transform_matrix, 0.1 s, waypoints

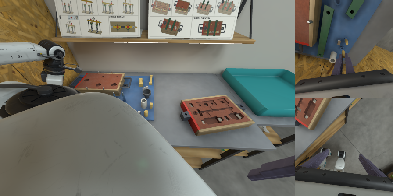R 346 -138 166, 0 0 -100, 0 -100 0, 128. L -32 624 88, -40 6 -91, -15 -99 0, 11. Base. Head 52 46. Camera 119 64 468, 43 55 -71, 79 -61 0
right matrix: 1.000 0.000 0.000 0.346 0.000 -1.000 0.002 -0.138 0.000 -0.002 -1.000 0.166; gripper: 0.128
left matrix: 0.905 -0.148 -0.400 -0.032 -0.134 -0.989 0.063 0.624 -0.405 -0.004 -0.915 0.088; gripper: 0.011
base: 0.000 0.000 0.000
head: 0.914 0.795

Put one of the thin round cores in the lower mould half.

left matrix: 0.914 -0.024 -0.404 0.017 -0.021 -1.000 0.011 0.587 -0.404 -0.002 -0.915 0.122; gripper: 0.000
head: 0.905 0.797
